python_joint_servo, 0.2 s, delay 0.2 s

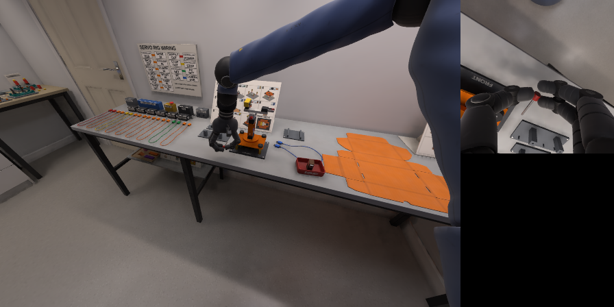R joints 124 13 -121 104 -55 24 79, 742 66 834, 5 9 -99, -21 98 7, 5, tips 0 -17 159, 15 9 159, -15 11 161. Torso joints 455. Base. Head 3 38. Camera 143 3 1283, 78 4 -62, 5 -100 0
arm.servo_j([2.161, 0.228, -2.113, 1.808, -0.961, 0.410, 1.378])
arm.gripper.move(0.005)
arm.move_thumb(0.000, -0.017, 0.159)
arm.move_index(0.015, 0.009, 0.159)
arm.move_middle(-0.015, 0.011, 0.161)
torso.move(0.455)
base.move(0.000, 0.000, 0.000)
head.move(0.051, 0.666)

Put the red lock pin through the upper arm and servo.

arm.servo_j([2.237, 0.423, -2.124, 1.961, -0.918, 0.358, 1.331])
arm.gripper.move(0.002)
arm.move_thumb(0.000, -0.016, 0.158)
arm.move_index(0.015, 0.010, 0.159)
arm.move_middle(-0.015, 0.010, 0.159)
base.move(0.000, 0.000, 0.001)
